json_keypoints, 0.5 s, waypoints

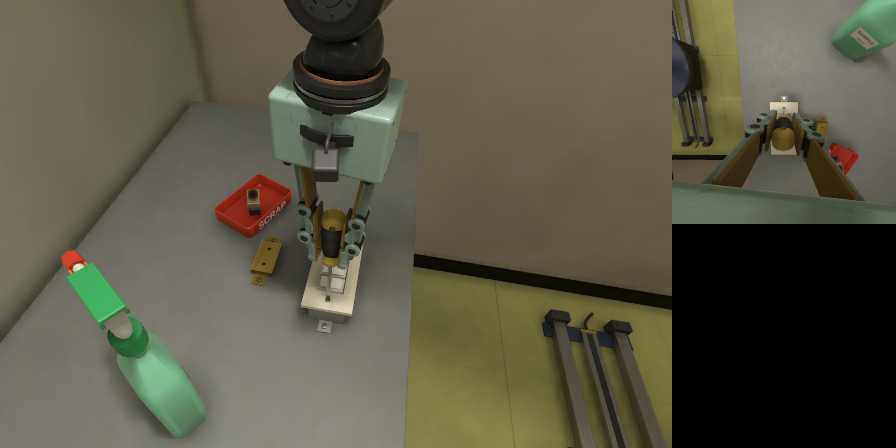R 947 -196 203, 0 0 -100, 99 -14 0, 31. Base. Camera 904 151 631, 8 -67 -74, -98 -17 5
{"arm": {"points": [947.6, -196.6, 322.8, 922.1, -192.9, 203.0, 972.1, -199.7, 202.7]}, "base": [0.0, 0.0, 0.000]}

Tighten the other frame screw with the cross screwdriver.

{"arm": {"points": [950.1, -199.5, 321.8, 944.3, -190.7, 201.8, 956.1, -206.9, 201.7]}, "base": [0.0, -0.1, 0.000]}
